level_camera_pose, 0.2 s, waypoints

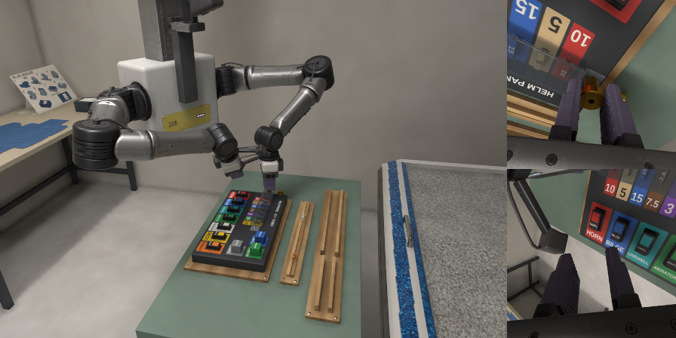R -69 529 1079, 18 81 56, 19 53 -82, 30. L 40 633 1165, 0 100 0, -8 0 100, 23. Base. Camera 705, -1 44 90, 100 2 0
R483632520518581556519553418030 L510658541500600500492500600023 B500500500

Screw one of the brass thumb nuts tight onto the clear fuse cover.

L510658541501600500540500592018
